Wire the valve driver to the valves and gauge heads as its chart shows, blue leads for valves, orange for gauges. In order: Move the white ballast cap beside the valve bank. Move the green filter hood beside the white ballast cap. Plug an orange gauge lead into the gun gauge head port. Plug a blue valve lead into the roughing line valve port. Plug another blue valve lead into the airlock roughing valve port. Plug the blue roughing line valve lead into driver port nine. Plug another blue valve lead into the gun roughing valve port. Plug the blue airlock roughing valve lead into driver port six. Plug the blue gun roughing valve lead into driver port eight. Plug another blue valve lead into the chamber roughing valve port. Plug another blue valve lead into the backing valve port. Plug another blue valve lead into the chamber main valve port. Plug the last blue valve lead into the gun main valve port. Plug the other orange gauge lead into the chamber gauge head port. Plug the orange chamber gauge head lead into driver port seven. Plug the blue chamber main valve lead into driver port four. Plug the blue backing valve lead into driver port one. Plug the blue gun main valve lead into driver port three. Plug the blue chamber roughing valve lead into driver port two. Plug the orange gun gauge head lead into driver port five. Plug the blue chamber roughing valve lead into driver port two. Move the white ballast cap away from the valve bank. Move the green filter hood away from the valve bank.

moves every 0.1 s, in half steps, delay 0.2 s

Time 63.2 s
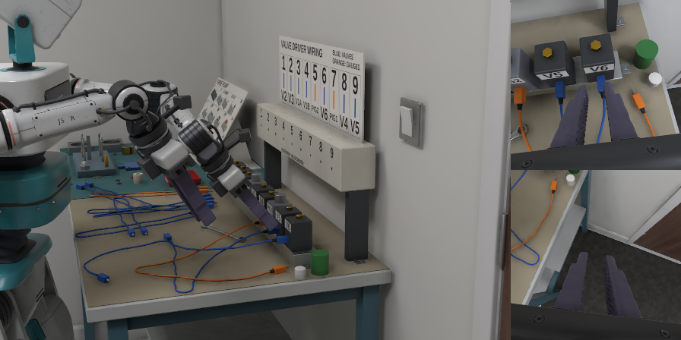C514 R479602590544586526552500414023e380556546 L508625665560578517527499404023e445564725

R474518598504464496500 L443466580502498498500
R473518600506464496500 L450482592502496500500e500480592
R473520600506466496500 L456494599e494484593
R472518598508466495500 L459498603502496504500e488496593
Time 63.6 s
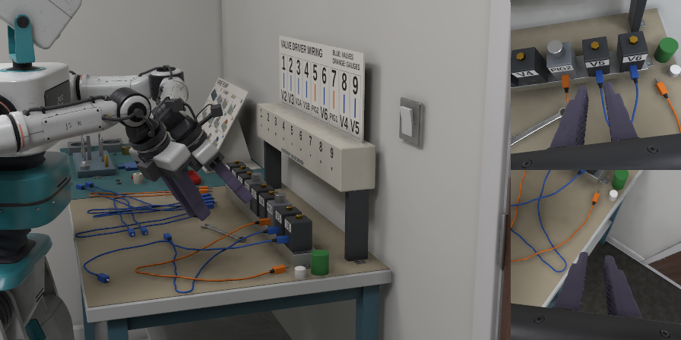C514 R474606611538583540572500431023e384556546 L495616682562576517528499404023e447559745

R472518598508464495500 L461502603502494504500e482500593
R472518598506464498500 L461504603500494502500e474496594
R472518598506464498500 L461502603500494502500
R470518598508464497500e552490523 L461502603
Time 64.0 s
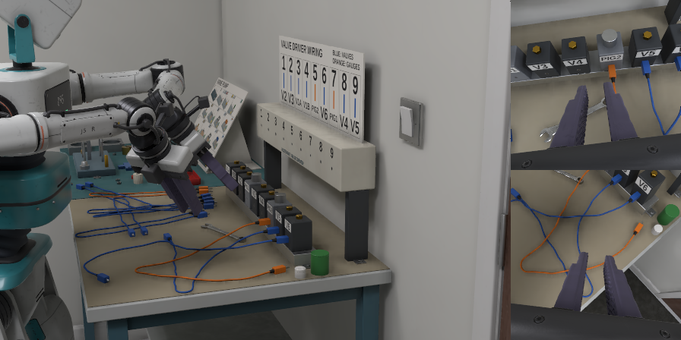C514 R468610636527580554590500456023e392554549 L485616707561577519531499405023e443558766

R470518596508466497500 L461502603500496504500
R472516596508466497500 L461502603
R470518596508466497500 L461502603502494502500e432500591
R470518594508466499500 L461502603502494502500e421498585
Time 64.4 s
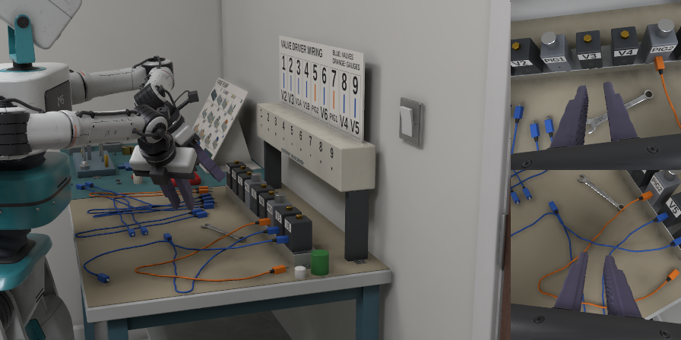C514 R462614655514577562598500478023e406553555 L478616727560578520532499405023e432558789

R470516594508466499500 L461500601500496502500e407502580
R470518596508466499500e566518558 L460502599500496502500e397506577
R468518594508464501500e564524562 L466502586500496502500
R470520592508466501500e561530568 L473500572500496502500
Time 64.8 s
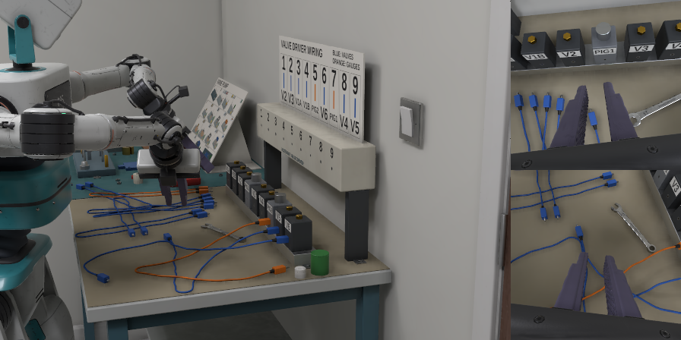C514 R455619680494573568600500509023e421556567 L469616752558578522536499407023e411559808

R473542582506472500500e553540569 L481502551
R477562570506478500500e540546561 L488500531
R485572545504486500500e525546544 L495500512
R493572522e512540525
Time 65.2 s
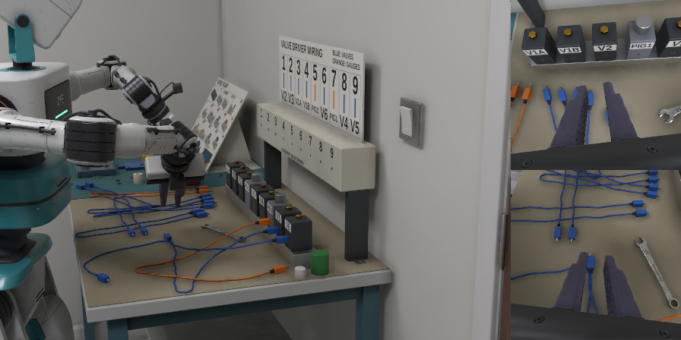C514 R450627696480570569596500528023e434564582 L465616762557579522537500407023e396560815

R499554508
R498532504
R500514502
R500504500
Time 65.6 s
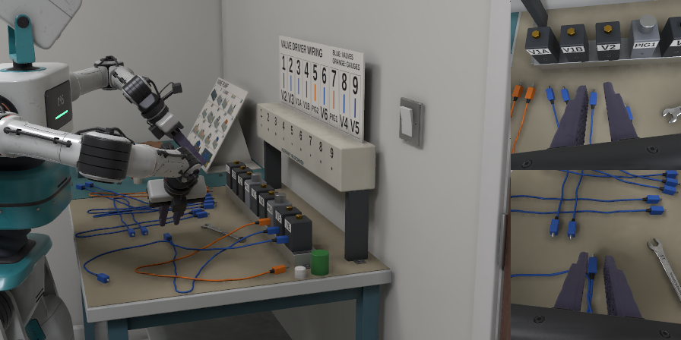C514 R449639699478570569595500530023e435571586 L465616762557579523537500407023e396561815

hold
hold
R497520508496492498500
R491538517492484499500
R491538517494486498500 L500500502
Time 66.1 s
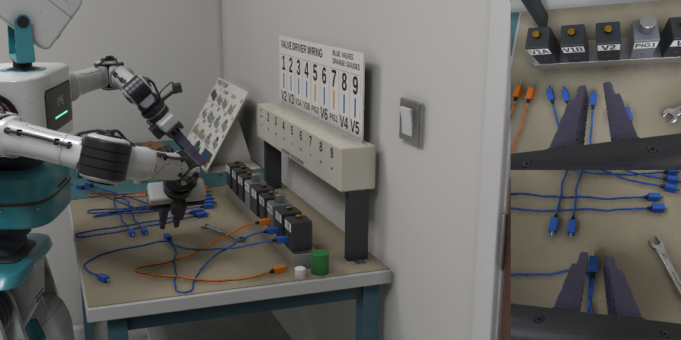C514 R448642700477571567595500532023e436572588 L465616762557579523537500407023e396561815

R495528508496494498500
R498516500
R500508500
hold
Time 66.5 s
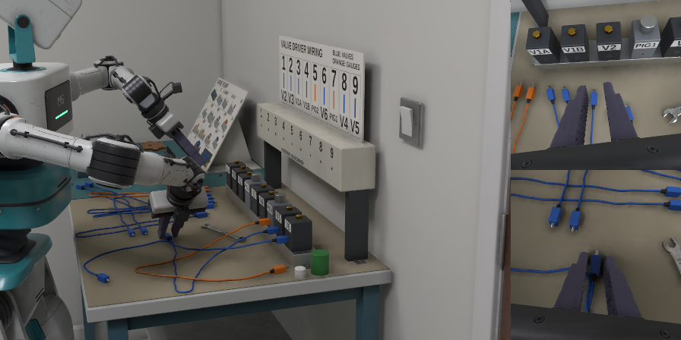C514 R447648702473573563592500539023e438576594 L465616762557579523537500407023e396561815

R500502500
R500500500500500500477
hold
hold
hold
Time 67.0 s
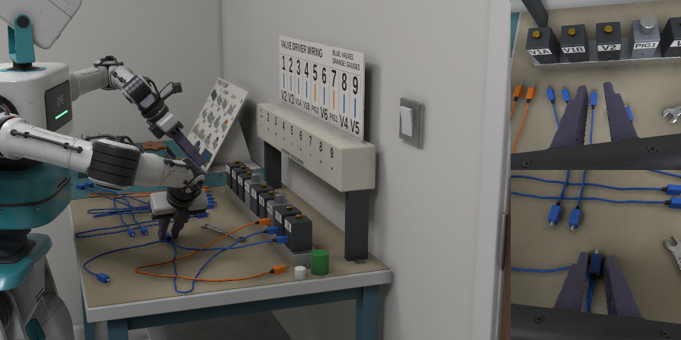C514 R447648702474573563592500538014e438576594 L465616762557579523537500407023e396561815

hold
hold
R502484500500506500500e499478490
R502464500500516500500e499462484
R506444502500526500500e496442476
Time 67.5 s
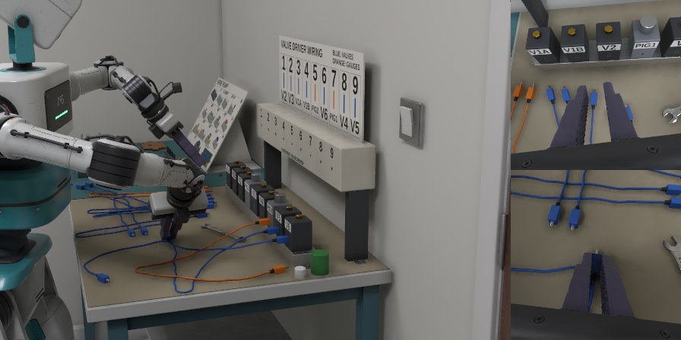C514 R447647702475573564593500537013e438574593 L465616762557579523537500407023e396561815

R506430502500532500500
R506424502500532500500
R506424502500532500500
R506424502500534502500e484400499
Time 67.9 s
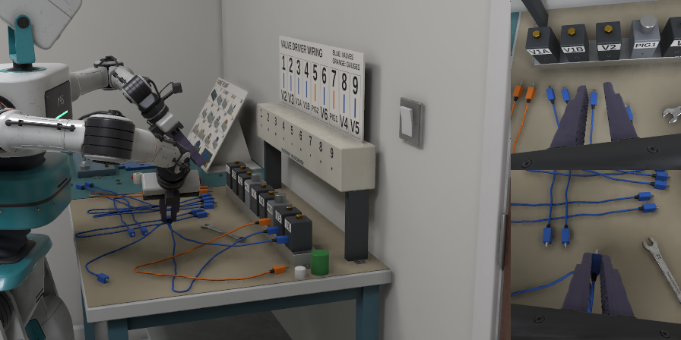C514 R448632703490573568599500514013e437559588 L465616762557579523537500407023e396561815

R508426499500534502500e479392509
R516432497500534500500
R527440490500534500500
R547456481500534502500
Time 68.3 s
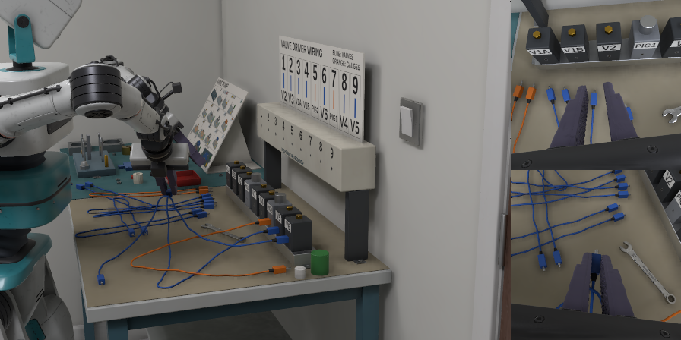C514 R452614702511573568599499485013e432535589 L465616762557579523537500407023e396561815

R568468473500534502500
R580476467500534500500e480466503
R586480462500536500500
R586480462500536498500e492490499
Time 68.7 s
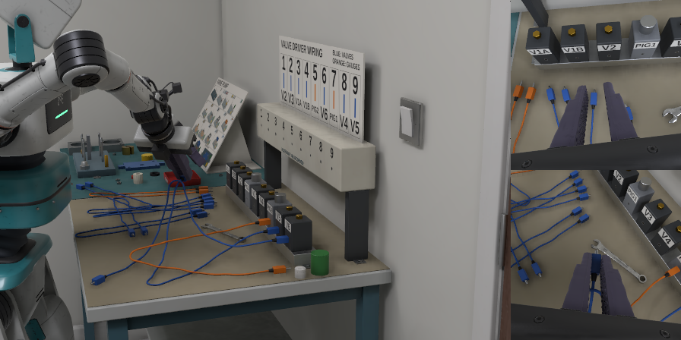C514 R464608696525573564593500463013e426525590 L465616762557579523537500407023e396561815

R588482462498534498500e500504494
R588482460500534500500e500500502
R586482460500534500500
R586482462500534498500e507504508 L500500500
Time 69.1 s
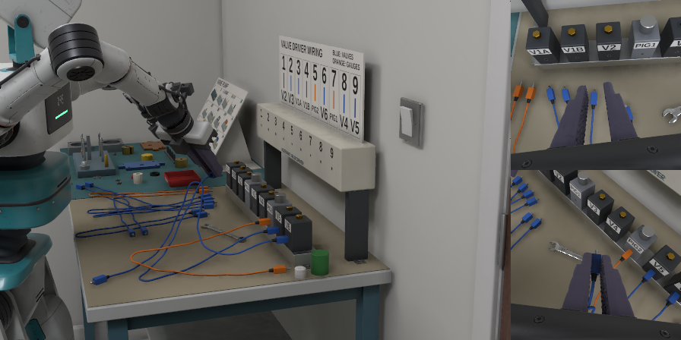C514 R486603686543573553577501437013e425524589 L465616762557579523537500407023e396561815

R586482460500536498500e510512505
R585482458500536500500e511506513
R584482460500534500500e510498523
R584482460500534498500
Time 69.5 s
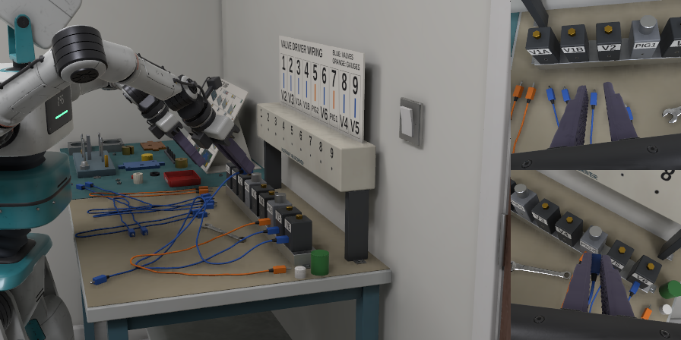C514 R503600678554573542560501420013e427526591 L465616762557579523537500407023e396561815

R584482460498534498500
R588484462498534500500
R590488468500530500500e523512547
R585500486500520498500
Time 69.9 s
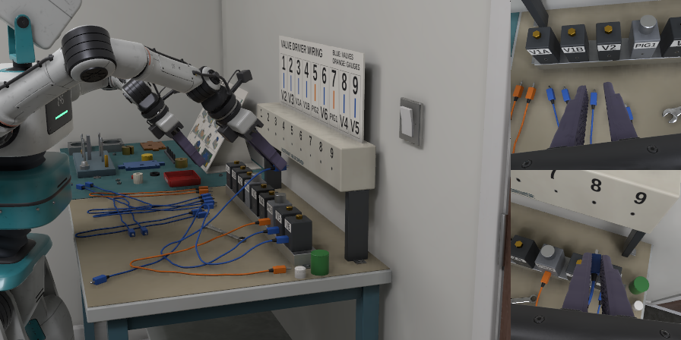C514 R522596669563573525537500407013e431527598 L465616762557579523537500407023e396561815

R572510501500512498500
R551512509
R529508508
R510504505
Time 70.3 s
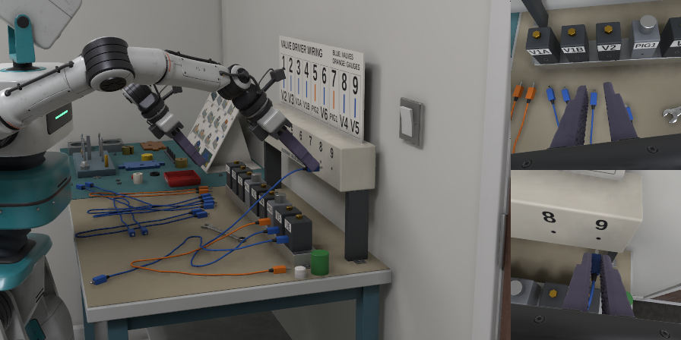C514 R538598668565573519527500404013e437533608 L465616762557579523537500407023e396561815

R502500502
hold
hold
R502500500500500498500
R504502502502500496500
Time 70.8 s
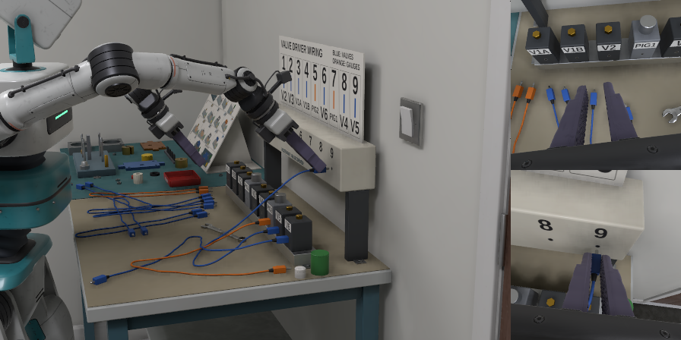C514 R539598668566573519527500404013e438534609 L465616762557579523537500407023e396561815

R508502503
R510500503
R510500503
R510500503500500498500
